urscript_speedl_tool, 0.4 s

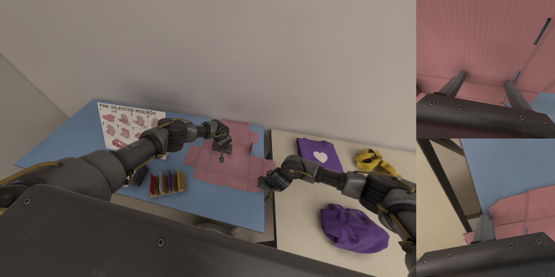R 305 761 259, 5 98 17, -97 1 23, 0. L 89 758 482, 8 96 27, -95 0 30, 85. Base. Camera 775, 0 79 62, 100 0 0

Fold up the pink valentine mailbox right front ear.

speedl(in_tool([-0.004, 0.013, -0.022, 0.00, 0.00, 0.00]), a=5) # right
rq_move(255) # right
speedl(in_tool([0.001, 0.002, -0.001, 0.00, 0.00, 0.00]), a=5) # left
rq_move(56) # left
set_base([0.000, 0.000, -0.002])
